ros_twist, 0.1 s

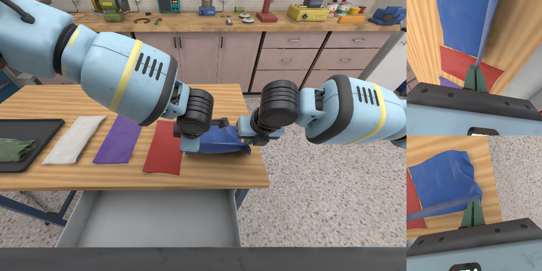R 491 -147 965, 33 2 -94, -1 -100 -2, 2. L 494 51 957, 37 17 -91, -93 5 -37, 2. Base. Head 0 49. Camera 170 0 1355, 66 0 -75, 0 -100 0

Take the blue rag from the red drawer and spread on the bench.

right_twist: {linear: {x: -0.084, y: 0.002, z: -0.089}, angular: {x: -0.04, y: 0.15, z: 0.00}}
right_gripper: {position: 0.006}
left_twist: {linear: {x: -0.088, y: 0.001, z: -0.079}, angular: {x: -0.05, y: -0.11, z: 0.00}}
left_gripper: {position: 0.000}
cmd_vel: {linear: {x: 0.000, y: 0.000}, angular: {z: 0.00}}
head: {pan: 0.00, tilt: 0.00}
